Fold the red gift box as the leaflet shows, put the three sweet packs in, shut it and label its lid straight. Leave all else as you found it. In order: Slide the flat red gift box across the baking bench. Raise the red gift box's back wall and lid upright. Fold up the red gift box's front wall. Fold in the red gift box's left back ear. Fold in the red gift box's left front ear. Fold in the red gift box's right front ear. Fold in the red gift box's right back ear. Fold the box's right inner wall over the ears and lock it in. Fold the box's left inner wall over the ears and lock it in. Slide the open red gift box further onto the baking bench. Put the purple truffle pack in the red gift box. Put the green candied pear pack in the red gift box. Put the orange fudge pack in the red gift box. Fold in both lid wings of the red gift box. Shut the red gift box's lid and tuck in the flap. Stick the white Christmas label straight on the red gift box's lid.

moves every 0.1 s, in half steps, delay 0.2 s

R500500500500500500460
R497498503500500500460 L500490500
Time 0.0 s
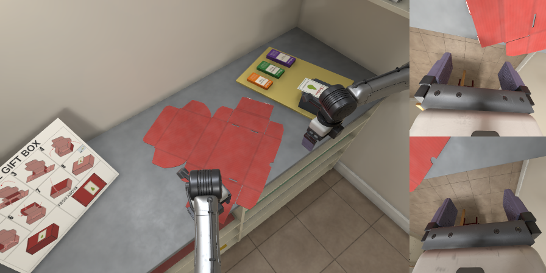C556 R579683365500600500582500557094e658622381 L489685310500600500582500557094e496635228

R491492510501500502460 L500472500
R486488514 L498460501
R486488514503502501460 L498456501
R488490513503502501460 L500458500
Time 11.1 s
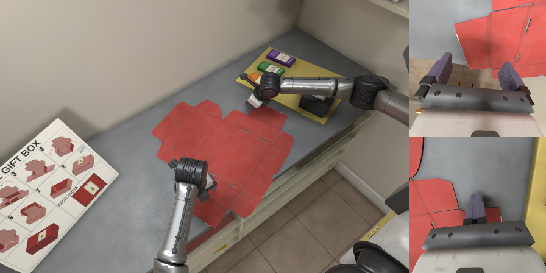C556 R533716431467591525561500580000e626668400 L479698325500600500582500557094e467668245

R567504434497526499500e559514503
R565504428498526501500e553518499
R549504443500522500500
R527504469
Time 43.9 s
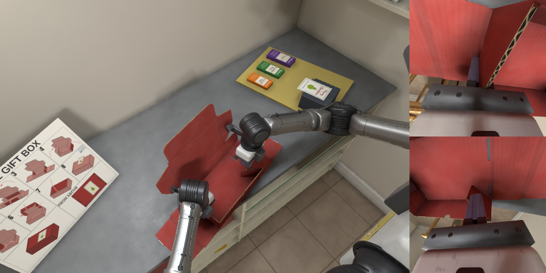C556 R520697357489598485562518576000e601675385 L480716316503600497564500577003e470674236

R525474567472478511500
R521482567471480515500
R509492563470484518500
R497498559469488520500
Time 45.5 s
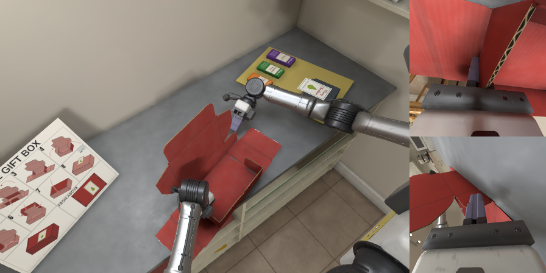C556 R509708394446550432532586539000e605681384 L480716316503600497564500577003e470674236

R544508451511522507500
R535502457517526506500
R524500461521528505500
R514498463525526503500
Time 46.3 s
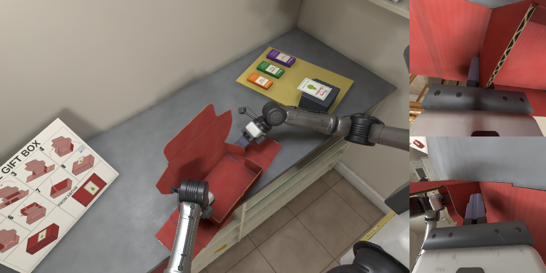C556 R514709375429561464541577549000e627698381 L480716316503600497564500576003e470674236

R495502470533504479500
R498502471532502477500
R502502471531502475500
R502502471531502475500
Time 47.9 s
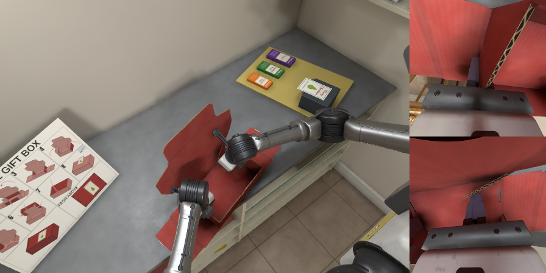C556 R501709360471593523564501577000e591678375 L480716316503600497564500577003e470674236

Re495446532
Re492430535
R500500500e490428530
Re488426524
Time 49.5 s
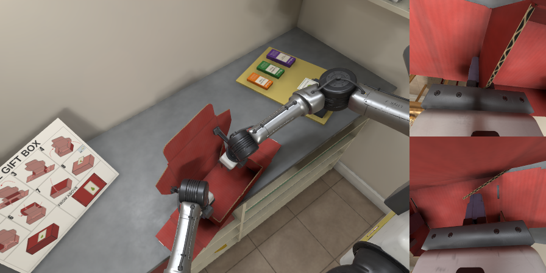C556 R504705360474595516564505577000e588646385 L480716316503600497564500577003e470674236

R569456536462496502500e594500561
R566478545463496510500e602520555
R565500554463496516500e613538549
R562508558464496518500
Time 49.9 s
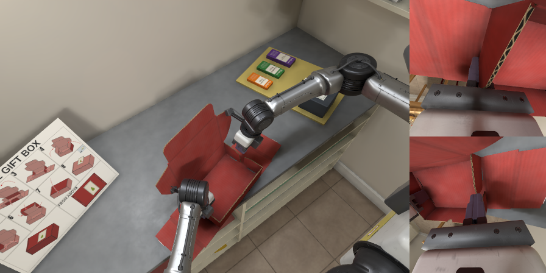C556 R518695366475596490562524575000e603644397 L480716316503600497564500577003e470674236

R561514558467496519500
R559514559467496519500 L502510495496500495500
R559514561465496520500 L502510495500500494500
R559512561465496520500 L502510495505500490500
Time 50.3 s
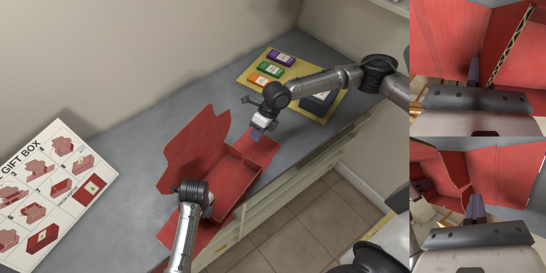C556 R530696378463587467555549568000e626653405 L480716316503600497564500577003e470674236

R561514558465496522500 L502508495510500486500
R557516555467496521500 L502508495511500483500
R543534541467498521500 L502508495511500483500
R524548525469498520500 L503508497508500486500
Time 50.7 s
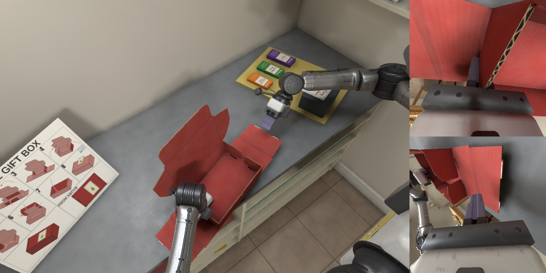C556 R543699390452569446544572554000e644663406 L480716316509600503564492576003e471673233

R511538507480498514500 L503508497503500490500
R503514501 L503508497500500494500
R500500500
hold
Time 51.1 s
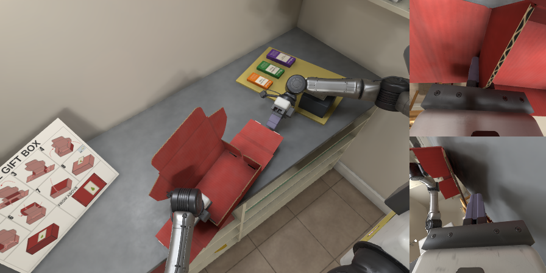C556 R547706395446552434533585540000e650674402 L480716315514599510563483575003e471672230

hold
hold
R475500467e483498500
R448498436498500501513e463504497
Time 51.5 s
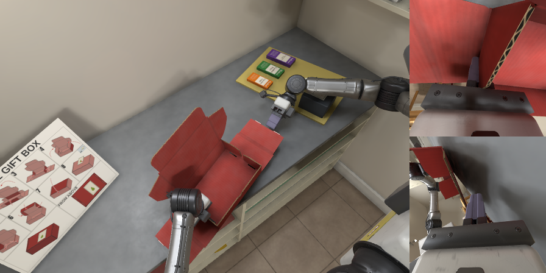C556 R547706395446553434533585541000e650674401 L480716315514598510563483575003e471672229

R435490418491500505500e456514491
R441480424485500512500
R442472419482498515500 L511508502498500494500
R442468419482498513518 L510510503495498498500
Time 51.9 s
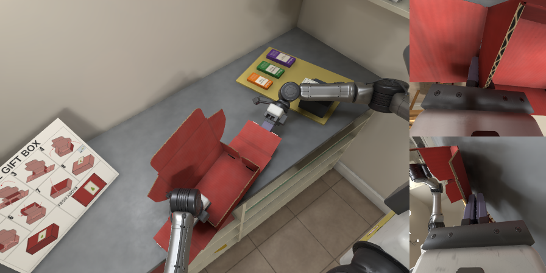C556 R538704384444549433531587537007e645675401 L479715315513599508564485576005e471671229

R442472421483498513500 L508508503493496503500
R449476434487500511524 L507510502489496504500
R457488443497500503500e460502490 L510508503487498505500
R466494455504500494512e462482502 L507508502489498506500
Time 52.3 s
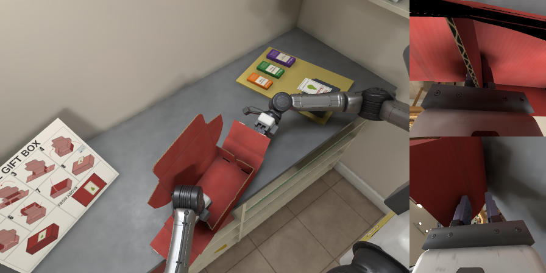C556 R524697368440534428521594526038e634682396 L479716315509600502564492576007e471673233

R477498472515500488500 L505508502491498504500
R487504482521500483500
R491504488526500479500 L504508499496498500500
R495504493529500476500
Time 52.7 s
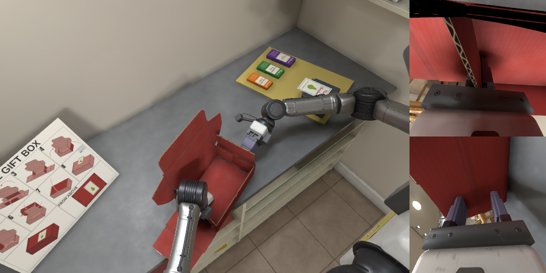C556 R519697361442541430526591532050e628678396 L480716316505600497564500576005e470674235

R498506494529500476500
R499508496529500476497
R498510494529500474500
R499512496531500473500e456438502
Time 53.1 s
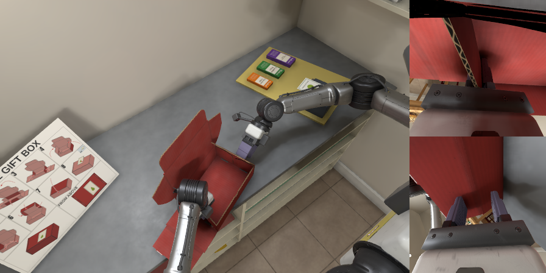C556 R518697360450563440540578549050e622667400 L480716316504600496564500577005e470674236

R499512496531500475500
R502512499531500475496
R502514499531500475500
R502514499531500475500
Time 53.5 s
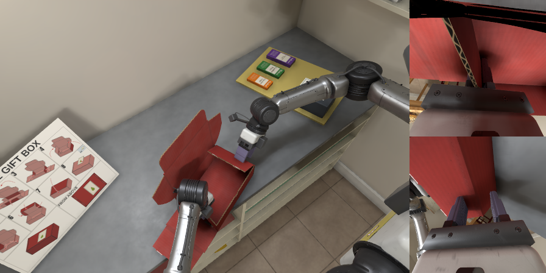C556 R517698359463581455552558563045e614655401 L480716316504600496564500577005e471674236

R501514497531500475500
R502514499531500473500
R502516499531500473500
R502516499531500475500e447466469
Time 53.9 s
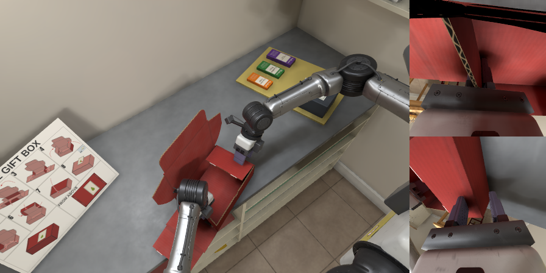C556 R517700359480595476561531573044e602644397 L480716316504600496564500577005e471674236

R502518499531500475500e445468463
R502520499527500475500e450476463
R502520499517500483500
hold
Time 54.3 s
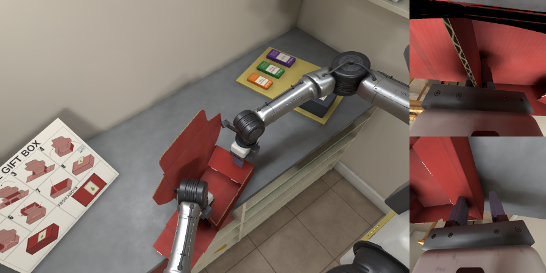C556 R517701359494600495563508577044e595638392 L480716316504600496564500577005e471674236

L504506499
hold
R506510500500502496497
R507520502
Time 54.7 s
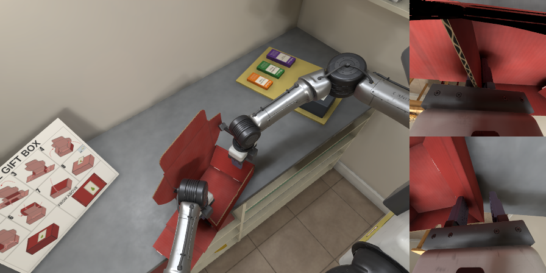C556 R516703358498600500563501577044e591636389 L480716316504600496564500576005e470675236

R507532502499500498494
R508540503
R508540503499500498489
R508538505
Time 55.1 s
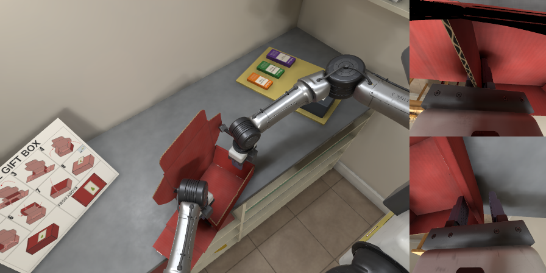C556 R517706359499600500564501577039e590638389 L480716316504600496564500576005e470675236

R512542510500502496466
R516534513
R516522513
R514512510
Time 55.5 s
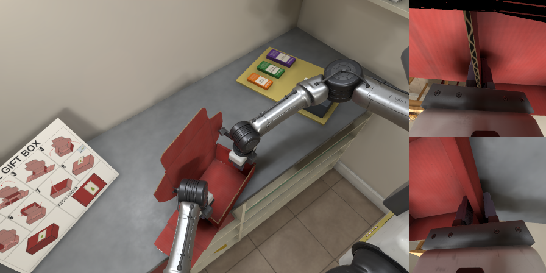C556 R517711359497600499563502578023e591642389 L480716315504600496564500577004e470675236

R514510510
R515508511
R512506510
R511504511
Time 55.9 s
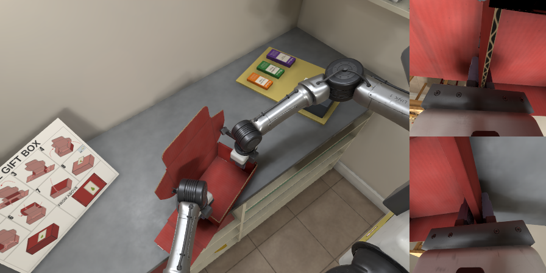C556 R518710360497600499562503579017e592641390 L480716316505600496563500578003e470675236

R510502509
hold
hold
hold
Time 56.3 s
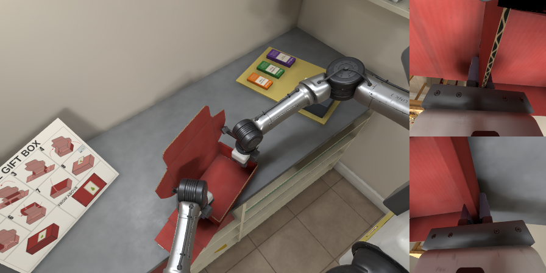C556 R519710360498600500562501579010e593641390 L480716316505600496563500578003e470675236

R505512507498508494507
R505522507
R505532507
R505540507
R506548504
R508542503e499522496
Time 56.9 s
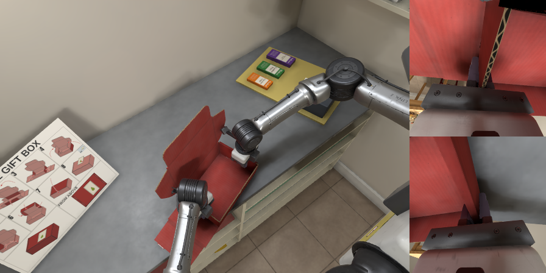C556 R519711361499600500562500579011e592642390 L480716316505600496563500578003e470675236

R507532502499504498507e499514496
Re499512498
R507528502499502498500
R507526502
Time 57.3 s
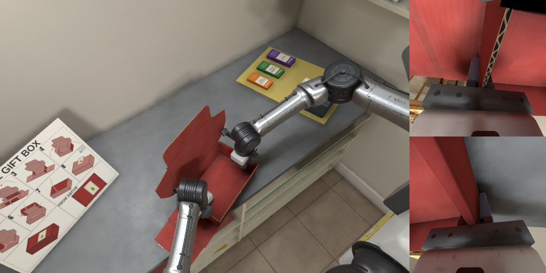C556 R518714361499600500563500578011e591643389 L480716316505600496563500578003e470674236

R507512502
R507500502
R507496502
hold
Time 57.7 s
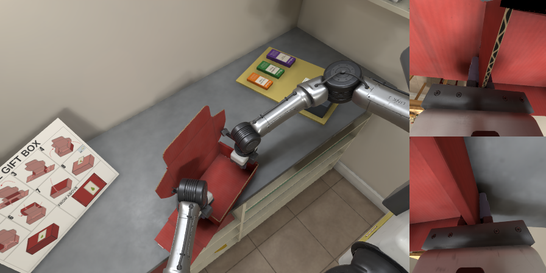C556 R518714361500600500563500578011e591643389 L480716316505600496563500578003e470675236

hold
hold
R503500503498502501490 L505506496497502499510
L505502496497502499521
L505500496
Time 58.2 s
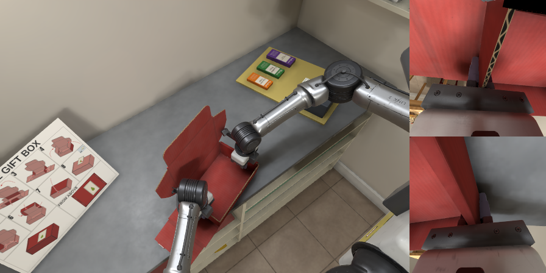C556 R519714361500600500563500577011e591643389 L480716316505600496563500578003e470675236

L503490497500502500522
L501454497503502503500
L499416496505502507479
L493406494508500505500
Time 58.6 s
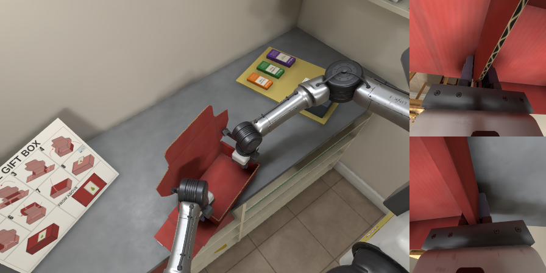C556 R520714361500600500564500577009e592643390 L481712315505600496564500577025e470674236

L492424490511500500500
L490454485516500492500
R500500500500500500500 L487480482520500486500
L483498477525500480500
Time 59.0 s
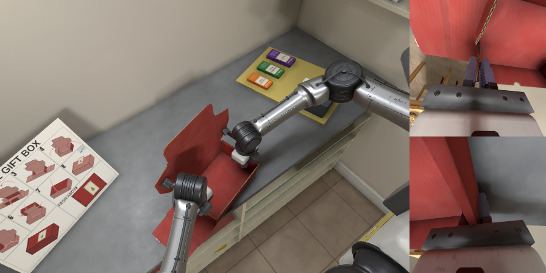C556 R519714361500600500564500577009e592643390 L479697313504600505564494577002e468666232

L479504472528500477500
L475506469531500475500
L473504468531500475500
L469504465531500475500
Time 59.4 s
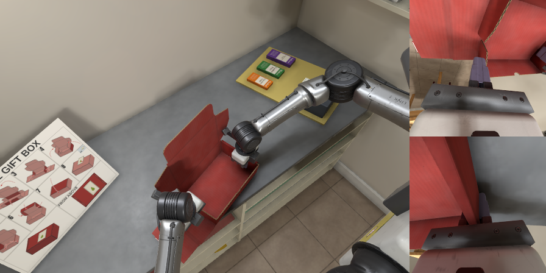C556 R519714361500600500564500577009e592643390 L476697309518596520561473574000e469661220

L468504461531500473500
L464504456531500473500
L460504451531500475500
R500498500497500503500 L450506442531500475500
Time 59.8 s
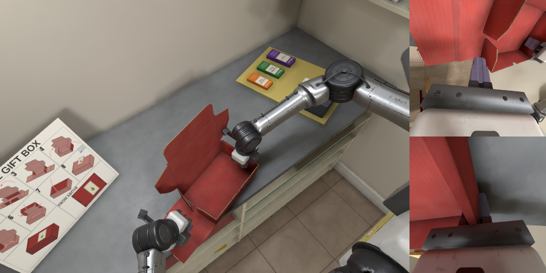C556 R519714361500600500564500577009e592643390 L469697301535585540554447565000e472646205

R501496502494500507500 L443508434529500476500
R501494504488500509500 L441512428526500479500
R503494503485500512500 L444520431521500483500
R503494501485500512500 L467552457520500486500
